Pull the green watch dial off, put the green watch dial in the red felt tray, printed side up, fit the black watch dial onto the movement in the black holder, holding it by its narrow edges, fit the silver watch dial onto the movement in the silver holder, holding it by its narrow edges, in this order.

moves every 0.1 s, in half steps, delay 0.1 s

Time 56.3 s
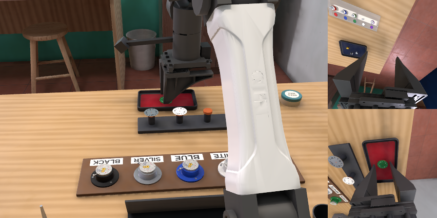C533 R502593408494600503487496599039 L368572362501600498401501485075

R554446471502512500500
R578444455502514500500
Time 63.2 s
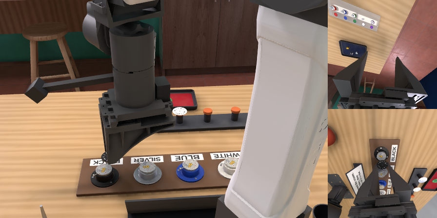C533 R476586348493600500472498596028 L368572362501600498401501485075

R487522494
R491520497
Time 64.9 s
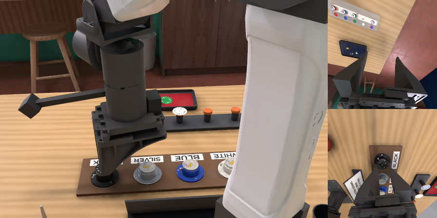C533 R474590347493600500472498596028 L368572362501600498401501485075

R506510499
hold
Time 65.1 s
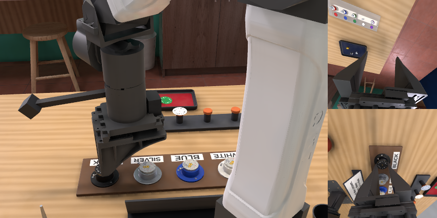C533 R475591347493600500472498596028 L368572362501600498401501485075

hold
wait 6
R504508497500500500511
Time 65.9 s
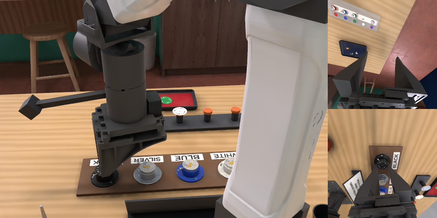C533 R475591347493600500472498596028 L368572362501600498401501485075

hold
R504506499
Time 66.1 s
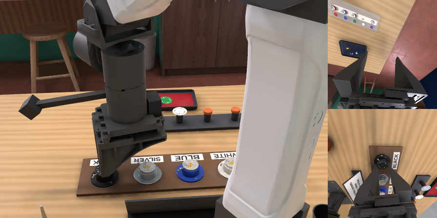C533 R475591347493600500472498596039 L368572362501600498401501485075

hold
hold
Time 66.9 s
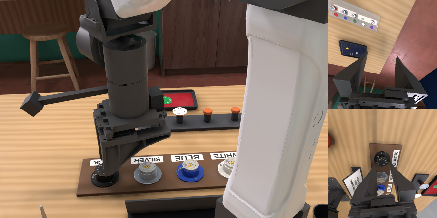C533 R477588350493600500466497594039 L368572362501600498401501485075

R542474586504458497500
R547478594504454497500
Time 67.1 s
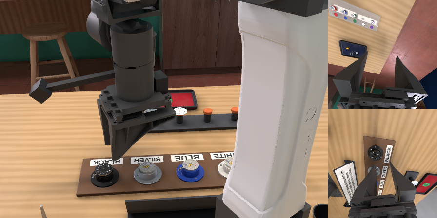C533 R480585357494600501455496589039 L368572362501600498401501485075

R550480595504454497500
R552484595504454497500
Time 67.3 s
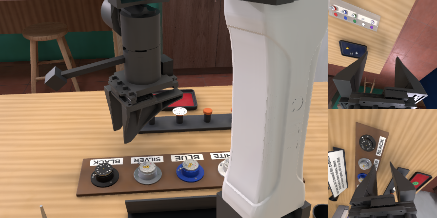C533 R484584365494600502443495582039 L368572362501600498401501485075

R552488595504456497500
R548494587502460498500
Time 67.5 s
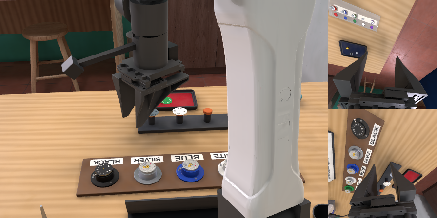C533 R488582374494600502432494573039 L368572362501600498401501485075

R543500576502464498500
R533504557502474498500
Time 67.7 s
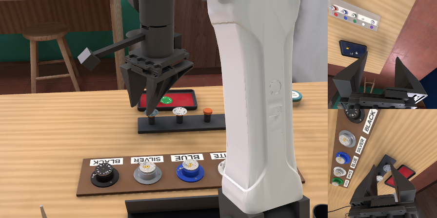C533 R492582382494600502423494563039 L368572362501600498401501485075

R522508539502482498500
R512508522502490498500
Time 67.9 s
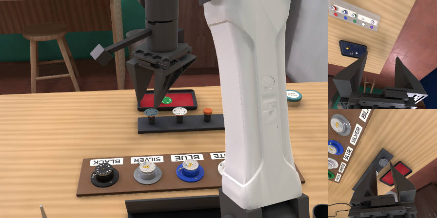C533 R493582385495600503421494560039 L368572362501600498401501485075

hold
hold
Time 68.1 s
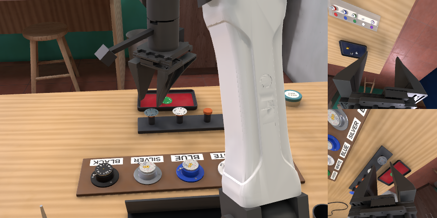C533 R494583385495600503419494558039 L368572362501600498401501485075

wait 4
R502510502498500500500
R502520500
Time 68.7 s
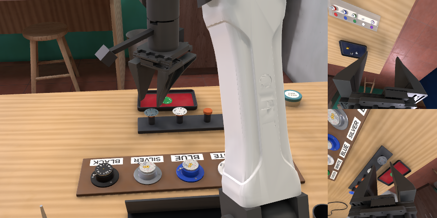C533 R494583385495600503419494559039 L368572362501600498401501485075

R500526498498500500500
R502530498
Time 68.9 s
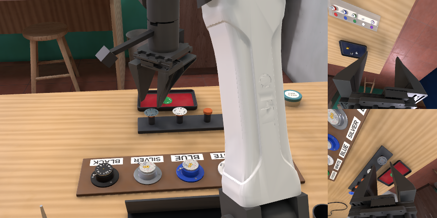C533 R493585386495600503419494558039 L368572362501600498401501485075

R504528499
R502524498498500500497
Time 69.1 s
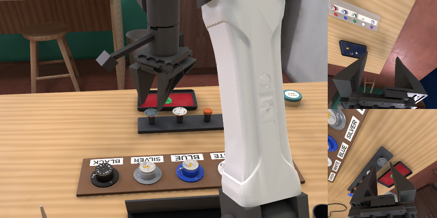C533 R494587386495600503419494559039 L368572362501600498401501485075

R502518498
hold
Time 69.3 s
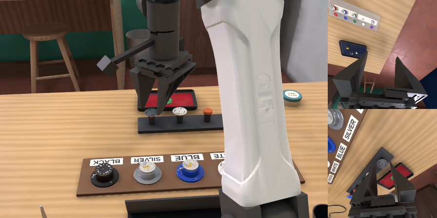C533 R494588385495600503419494559036 L368572362501600498401501485075

R500508500
hold
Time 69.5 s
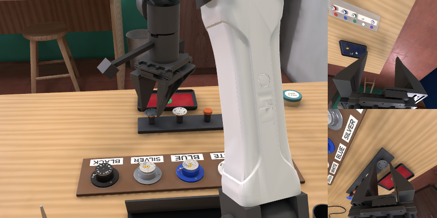C533 R494589385495600503419494559036 L368572362501600498401501485075

hold
R502506500
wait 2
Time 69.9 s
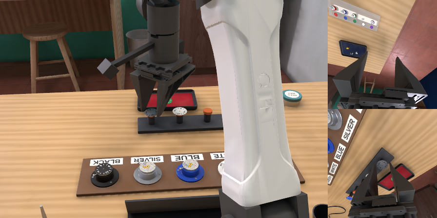C533 R494589386495600503419494559036 L368572362501600498401501485075

hold
R500504500498500500496
R500502500500500500493
R500500502
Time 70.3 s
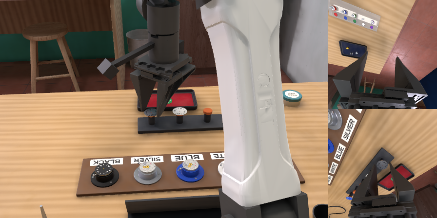C533 R494589385495600503419494558029 L368572362501600498401501485075

R502500502500500500496
hold
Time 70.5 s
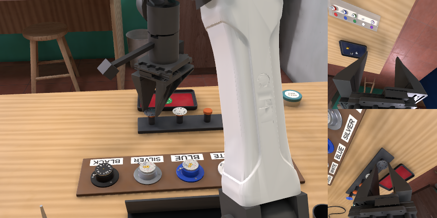C533 R494589386495600503419494558028 L368572362501600498401501485075

hold
hold
R500500502
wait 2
R500490500500504500500
R501480496500508500500
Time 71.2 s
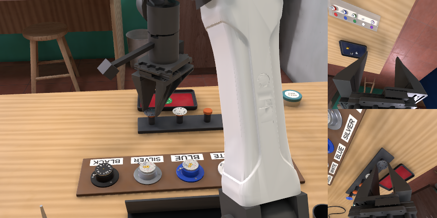C533 R494589385495600503419494559028 L368572362501600498401501485075

R499474478500518502500
R498472460500528502500
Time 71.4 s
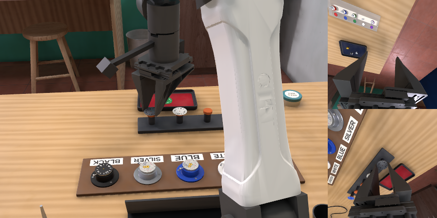C533 R493587384495600502421495562028 L368572362501600498401501485075

R503476443498538502500
R504484435498544502500
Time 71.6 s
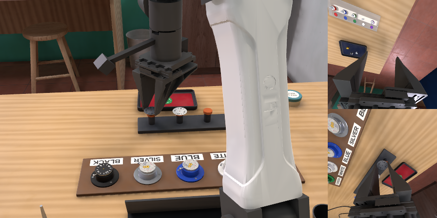C533 R494585380495600503428494570028 L368572362501600498401501485075

R503490431496546503500
R501494431496546503500
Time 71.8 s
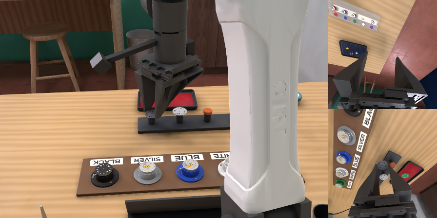C533 R494584374495600502439495579028 L368572362501600498401501485075

R501496431496546503500
R501498431498544502500
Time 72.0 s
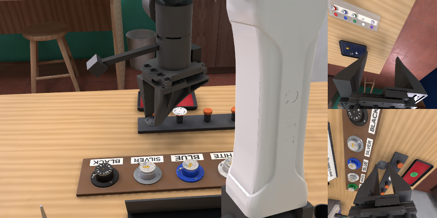C533 R494583368494600502450496586028 L368572362501600498401501486075

R501500429498546502500
R503502429498546502500
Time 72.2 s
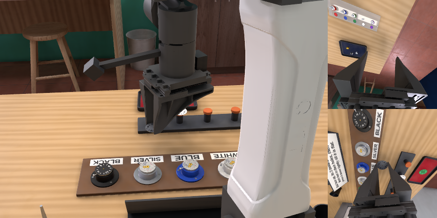C533 R495583362494600502462496592028 L368572362501600498401501485075

R503506431496544501500
R504508435496542501500
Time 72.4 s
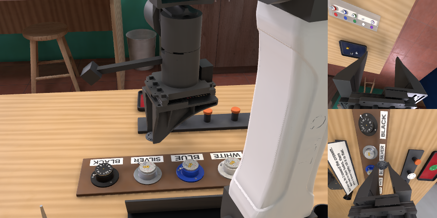C533 R495584356494600502475497597028 L368572362501600498401501485075

R500510449498534502500
R501510465500526502500
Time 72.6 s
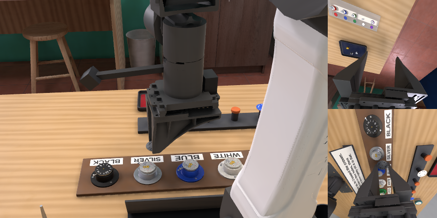C533 R495584351494600501486498599028 L368572362501600498401501486075

R499508482500516502500
hold
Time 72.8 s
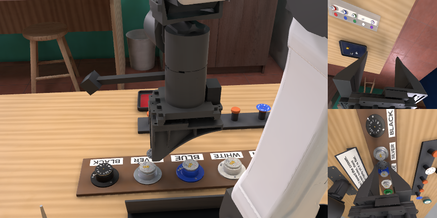C533 R495585349494600502492498600028 L368572362501600498401501485075

R499502496500502500500
R498500498
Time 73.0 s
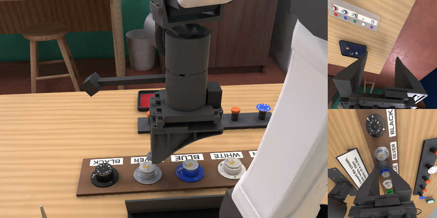C533 R495585349494600501492498600028 L368572362501600498401501485075

hold
hold
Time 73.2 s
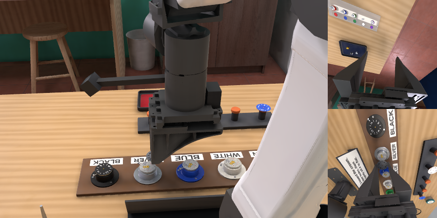C533 R495585349494600501492498600028 L368572362501600498401501485075

hold
R494506499500500500500
R488512498500500498500
R485518496
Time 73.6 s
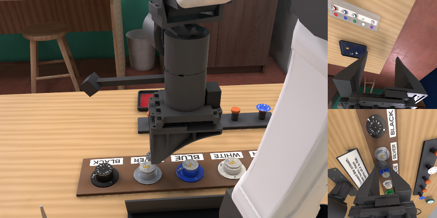C533 R495586349494600502492498600028 L368572362501600498401501485075

R485522496498500498500
R489522498
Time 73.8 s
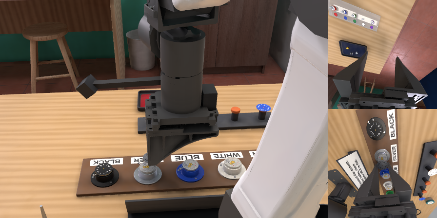C533 R493587349494600501492498600028 L368572362501600498401501485075

R494518499
R498514500
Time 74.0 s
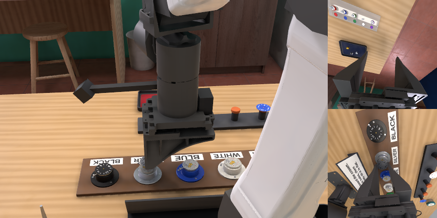C533 R492589349494600501492499600028 L368572362501600498401501485075

R500512500
hold
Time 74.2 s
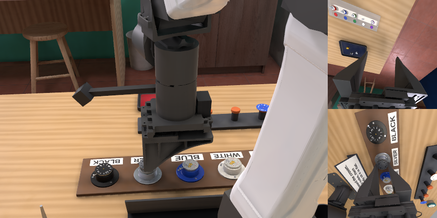C533 R492590349494600501493499600028 L368572362501600498401501485075

hold
hold
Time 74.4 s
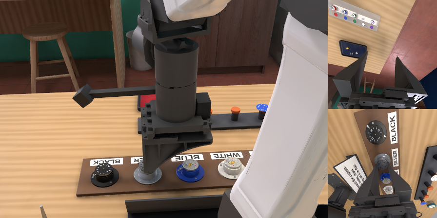C533 R492590349494600501492499600028 L368572362501600498401501485075

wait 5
R502506500
R502508500
hold
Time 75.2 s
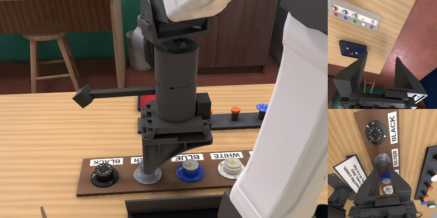C533 R492590349494600501493499600028 L368572362501600498401501485075

R502506498
R506506497502500500500
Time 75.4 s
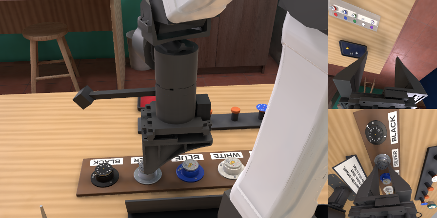C533 R492591349494600501493499600028 L368572362501600498401501485075

hold
R504508497
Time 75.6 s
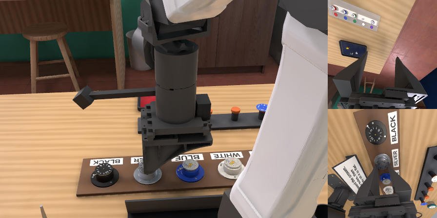C533 R492591349494600502493498600028 L368572362501600498401501485075

hold
hold
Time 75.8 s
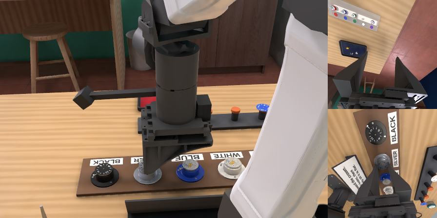C533 R492591349494600502493497600028 L368572362501600498401501485075

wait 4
R506510497
R504510497500500500500
